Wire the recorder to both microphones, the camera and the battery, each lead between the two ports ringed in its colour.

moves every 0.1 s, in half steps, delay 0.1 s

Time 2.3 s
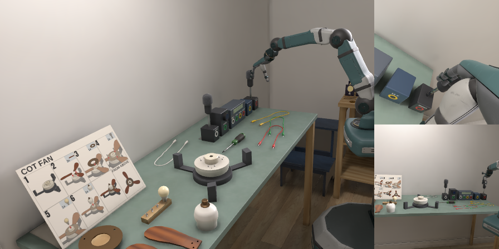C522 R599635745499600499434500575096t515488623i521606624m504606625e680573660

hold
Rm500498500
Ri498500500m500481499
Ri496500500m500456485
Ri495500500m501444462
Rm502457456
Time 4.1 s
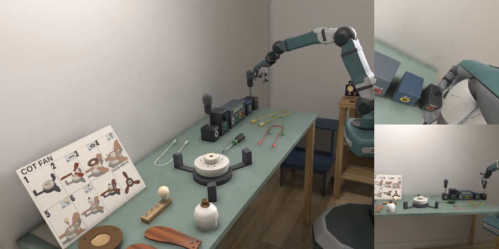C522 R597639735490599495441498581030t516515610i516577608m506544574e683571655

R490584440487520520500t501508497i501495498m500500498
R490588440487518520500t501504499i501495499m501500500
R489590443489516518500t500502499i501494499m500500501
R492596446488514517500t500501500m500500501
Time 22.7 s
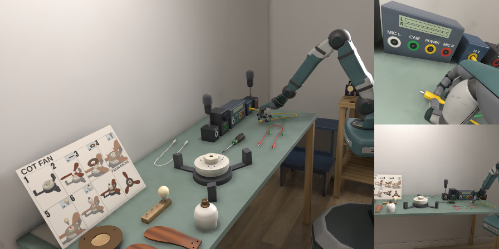C522 R592686697466592481451500587000t518534606i519555608m507544568e675572651

R500472500i502492496m500500497
R500482500
hold
Rm500501498
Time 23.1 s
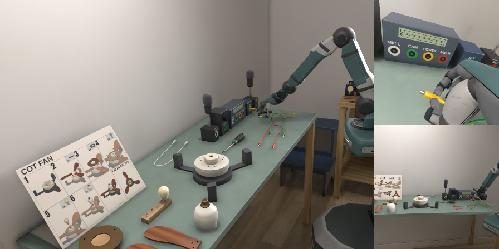C522 R592680697466592481451500587000t518534606i520555608m507544564e679570649

hold
hold
hold
hold
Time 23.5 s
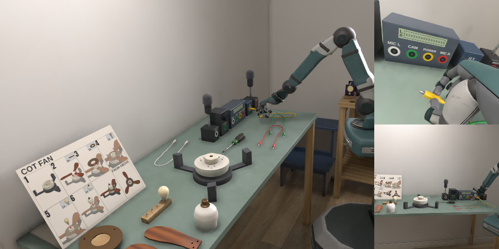C522 R592680697466592481451500587000t518534606i520555608m507545562e679570649

hold
hold
R500500500494504499500
R498502501489510498500
R494504505479520499500
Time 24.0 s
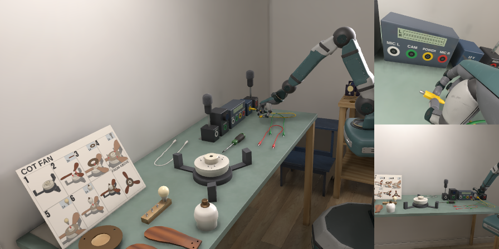C522 R592680697466592479453503588000t518534606i520555608m507545562e679570649

R489504508468532497500
R482506513461540495500
R481506514460546493500t501508496i500492495
R480506513458550491500
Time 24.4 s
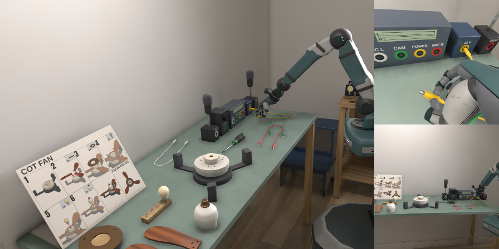C522 R589681698462586467477526594000t518534606i520555608m507545562e676572651

R480506513462552489500t501510495i501490494
R478506514463552488500t501512494i502489493
R476506515468552487500t501513493i502488492
R476504515472552486500t501515492i502486491
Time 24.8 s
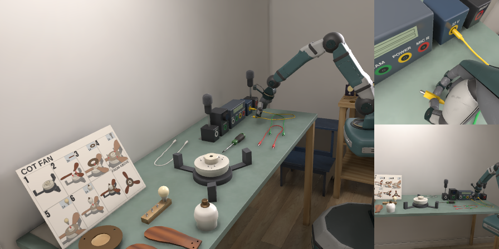C522 R584682701454579460515552584000t518534606i520555608m507545562e669576655

R474504515476548485500t502516490i502484489
R475504514482538486500
R477504513487528490500
R478502511494516495500i503485490
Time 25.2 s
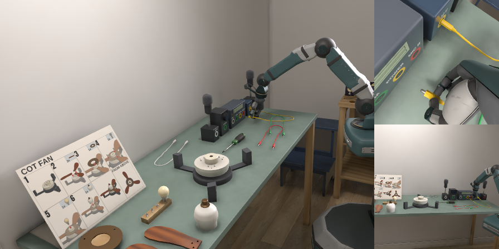C522 R579683704449577462545561565000t519535606i519554608m507545562e661582660

R482500509498508497500t501514492i503486491
R489500506499504498500t500510495i502490494
R497500502t500507497i501493496
hold
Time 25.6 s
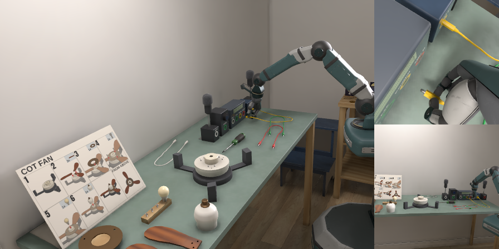C522 R576683705448577463550562560000t519535606i519555608m507545562e658585662

hold
R494496505t500507496
R486492511
R478494517
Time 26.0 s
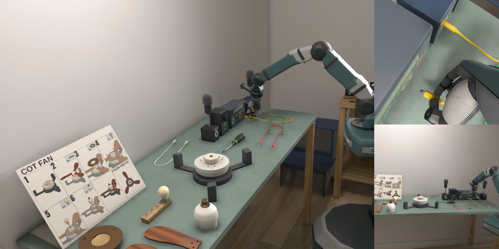C522 R575682706448577464550562561000t518534606i519555608m507545562e658586662

R475496517
R478498514
R484498509
hold
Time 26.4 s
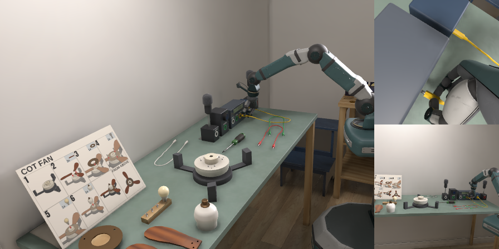C522 R570682709448577463550562561000t518534606i519555608m507545562e654589664

R498500501
R497502502t500508496i502492495
R494506505t500507497
Rt501508496
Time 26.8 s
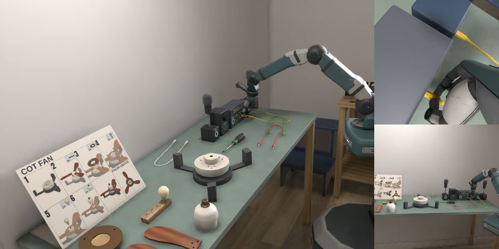C522 R569682710448577463550562560000t518535606i519555608m507545562e654590665

Rt501509495i501490494
Rt501511494i501489493
Rt501513493i502487492
Rt502514492i503486491
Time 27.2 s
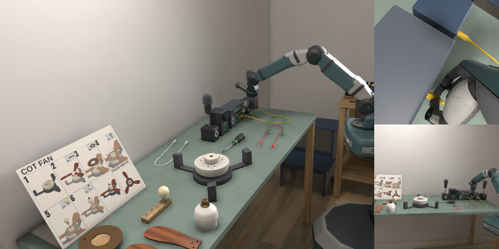C522 R569682710448577464550562561000t518535606i520555608m507545562e653591665

Rt502516491i502484489
R497500502t503521487i504480485
R495500504t503523484i505478482
R492498506500502500500t504525484i505477482
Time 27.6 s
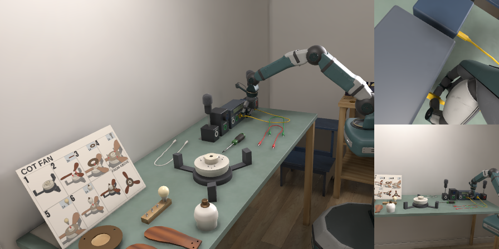C522 R569682710448577464550562561000t517535606i519555608m507545562e653591665

R489498508
R489498508i506477481
hold
hold
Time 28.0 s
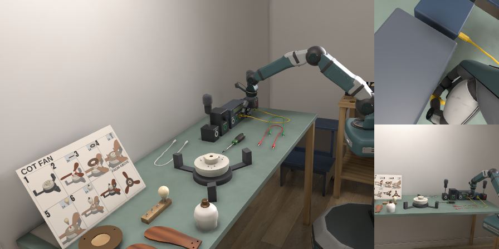C522 R568682711448577464550562560000t516536606i519555609m507545562e653592665

hold
R492498506
R490498507
R489500508
R487498510
R486498508
R484496509
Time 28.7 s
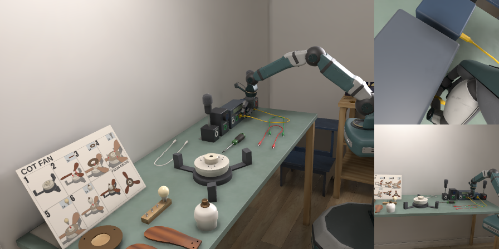C522 R567682711448577464551562560000t516536606i519555609m507545562e652592666

R483496508
R483496508
R485496506501498502500
hold
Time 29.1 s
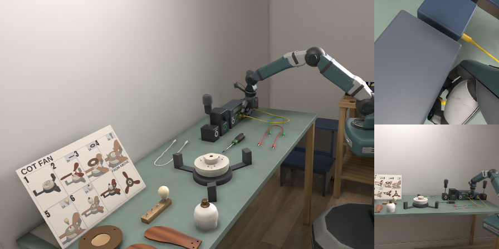C522 R567682712448577464551562560000t514537606i518556609m507545562e651593666

hold
R495498504
R503500500
R504500499
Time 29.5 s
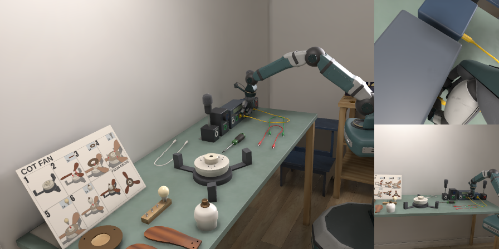C522 R567682712448577464550562560000t515537606i518555609m507545562e652593666

R503500498
R503500498499500498500
hold
hold
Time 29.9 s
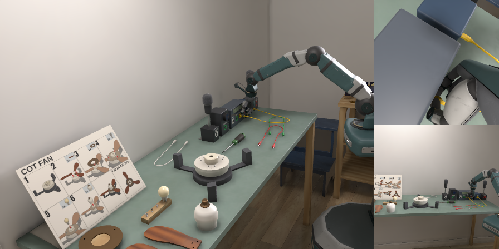C522 R567682711448577464550562560000t516536606i519555609m507545562e652592665

R498500501t504522485i505478483
R497500502t503516490i504483488
Rt501506497i501493497
R501498502t500499500i500501500
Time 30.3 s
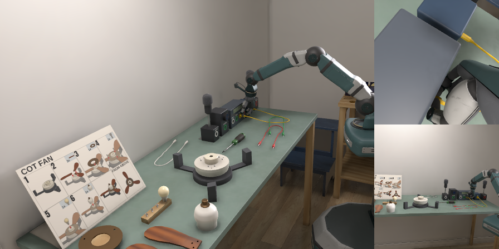C522 R567682711448577464550562560000t516536606i519555609m507545562e652592665

R508490504t501497500i500503500
R515482506500502500500t501500500i500501500
R528468504500504500500t500498500i500502500
R540458497500504500500t500489501i499512499m500499505
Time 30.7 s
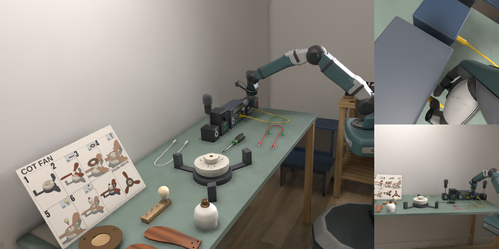C522 R569679712448577464551562560002t517534607i518557609m507545562e654591665

R547446479t500491501m500498507
R548444464m500498508
R535456466499498498500t500499499i499503499m499500506
R520470477m499501505
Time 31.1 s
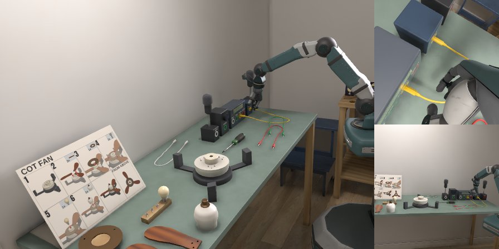C522 R579668707447577465551562559015t517525607i517569608m507543570e663581660

R507488490499498498500
R502496496m500500502
hold
hold
R500488497500498500500
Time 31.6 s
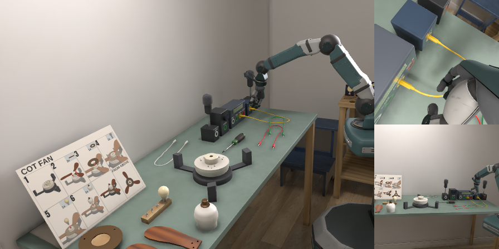C522 R581666705448577464551562560015t517526606i517569608m506543574e666578658

R501476492501496502500t501503499i501497499m500500499
R506468475505486504500t501500500i500499500m500500501
R509466456506474505500
R513474435510460507500m500500501
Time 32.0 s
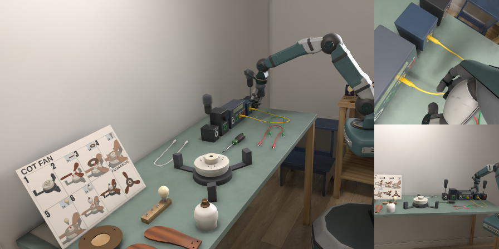C522 R581662703448577463547562563013t517527606i517567607m506543574e668576655

R516486422514452509500
R517496417518446511500
R514502416518442511500
R514506416520442510500
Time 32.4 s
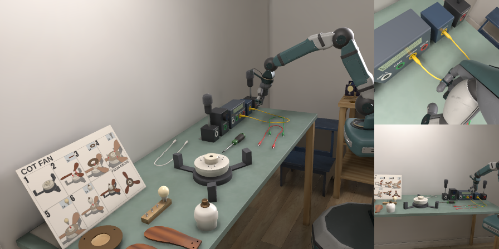C522 R585658687457578455519556580014t518526606i517568608m506543575e678570646

R514508416523442510500
R514512416524440512500
R513514418524440512500
R513516415526442511500
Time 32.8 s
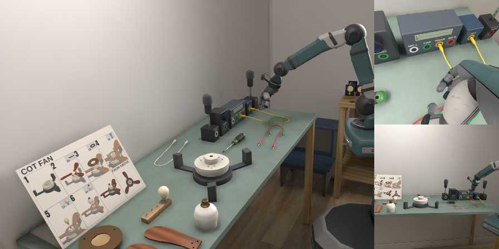C522 R588660670471583453477542588014t518526606i517568608m506543575e687566639

R515516414526442511500
R515520414526442511500
R514524412527442512500
R515530411527442512500
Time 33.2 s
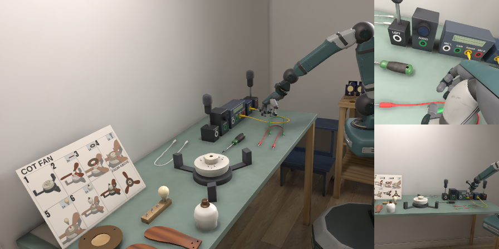C522 R592664653483590460438522575014t518526606i517568608m506543575e694565634

R515536411524446512500
R514546422520456510500
R511550439513468508500
R507544462508482504500
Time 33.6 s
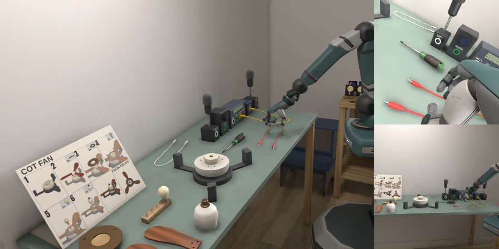C522 R596672636489596473412503548014t518526606i517568608m506543575e695564632

R503532480502492503500
R501516492
hold
hold
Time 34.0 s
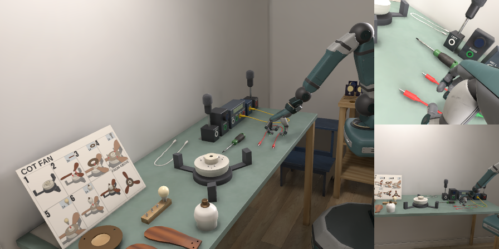C522 R597679631489596475408499540015t518526606i517568608m506543575e690565632

hold
R492504489499496498500
R482510476500494497500
R476526468500492500500
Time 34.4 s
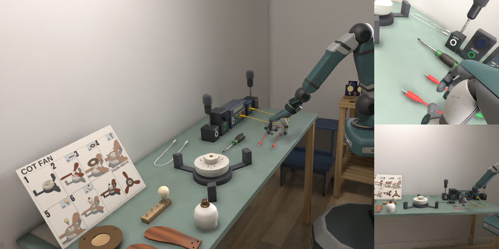C522 R596680629490596475408500539015t518526606i517568608m506543575e689565632

R473538465500490500500
R482542473
R492538486
R499532496
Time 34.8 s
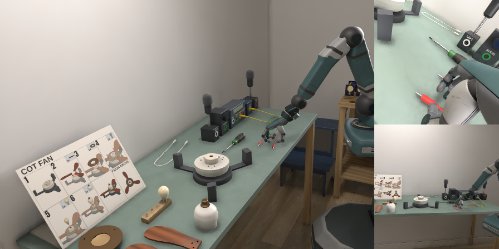C522 R591688624492596474406501534014t518526606i517568608m506543575e679568631

R500524500
R500514500
hold
hold
